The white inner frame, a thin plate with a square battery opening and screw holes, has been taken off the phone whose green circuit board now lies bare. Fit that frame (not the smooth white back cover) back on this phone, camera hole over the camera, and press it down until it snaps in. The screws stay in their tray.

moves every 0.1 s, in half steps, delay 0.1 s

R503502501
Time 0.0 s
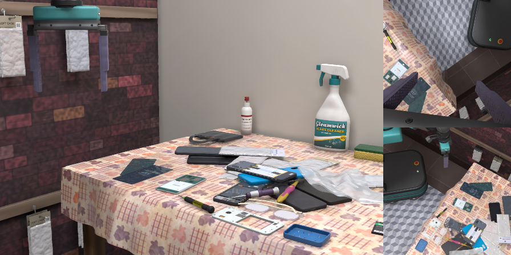C512 R434531502500600500400500497128e417471487

R506504499500500496500
R513506496501502488500
R522508491500502478500
R530510488500502469500
R536512487500500464500
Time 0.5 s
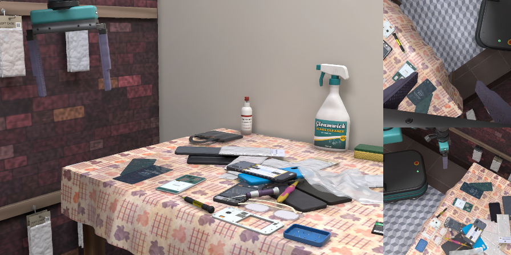C512 R438532501512599500401512498128e414472486

R540514485500498462500
R542514486497498461500
R544512490497496461500
R553506499495494462500
R566502508493494463500
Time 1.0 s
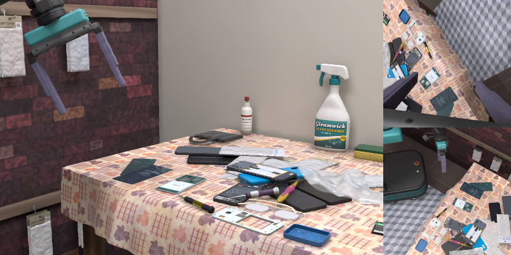C512 R448535497545589499411545495128e402480482

R572504516491492464500
R572506516490490465500
R571510512488488466500
R570514511486488467500
R567516510485488469500
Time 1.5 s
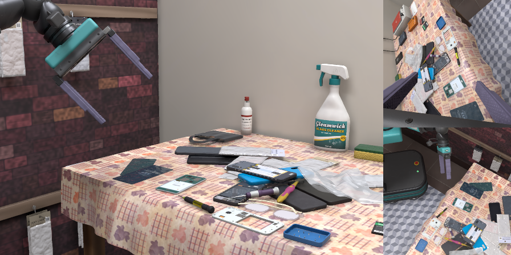C512 R466536501571571497430569482128e400492485

R565520506483486470500
R563522503483484470500
R562526499482484471500
R560528495481482474500
R561530493479482475500
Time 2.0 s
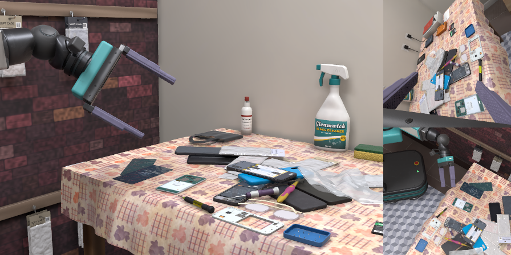C512 R483542501587549498454580462128e404508486

R558532487480482476500
R555532485478480477500
R552532479477478480500
R551532477475478481500
R548532475476478483500
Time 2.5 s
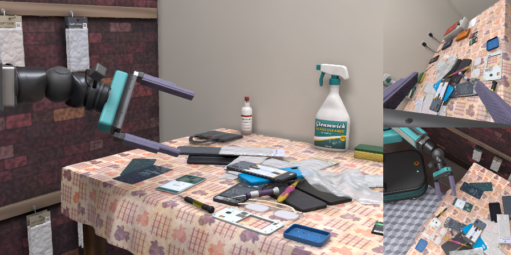C512 R497550497595530507480577439128e411525478

R544532472477478485500
R541530469476476487500
R537528466474476488500
R533528466475474490500
R526524467473474491500
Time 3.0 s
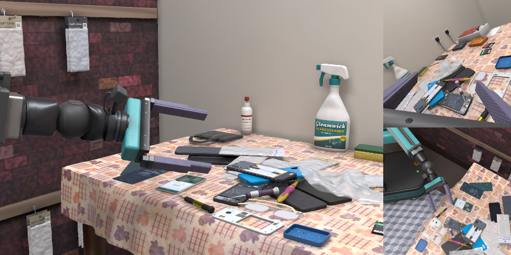C512 R508557489595520522505562422128e420538464

R520524468474474493500
R516522468475474494500
R509520469474474497500
R506520471474474497500
R500520473473474500500
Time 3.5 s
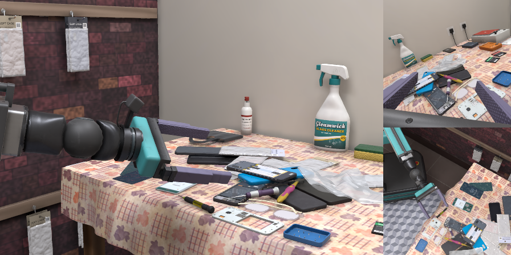C512 R512562481589523540528541413128e427541447

R495518476474474501464
R492518479475474503500
R495518485473474504500
R504522489473474504500
R516526492472476507500
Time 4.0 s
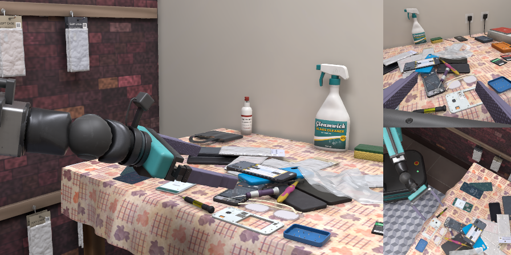C512 R510566475577536553549521415124e432538434

R523526493472476507500
R522526496473476509500
R521526497474476510500
R521524497472476511500
R516522497476480510500
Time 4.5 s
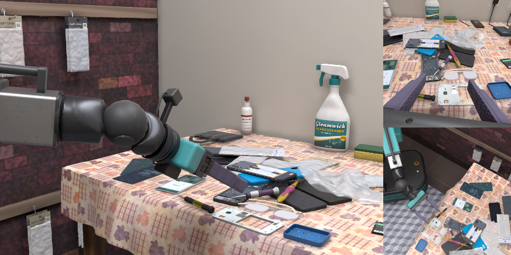C512 R515573474561555557566505425092e447533430

R511516499481486507500
R506512499489492505500
hold
hold
hold
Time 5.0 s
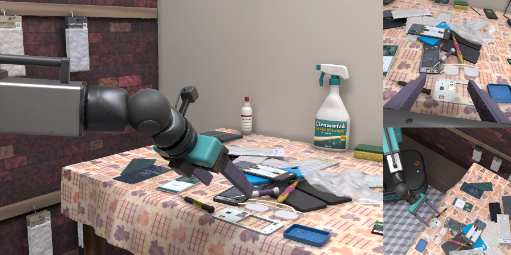C512 R517576473553564556573500431092e456529431

hold
hold
R504504503
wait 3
R512512510500500500478
R520522519
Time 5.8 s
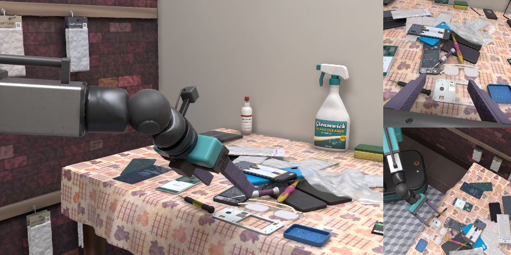C512 R517576474553564556573500431092e457529431

R522536523500498500500
R519544517
R513544509
R506540504
R503534501
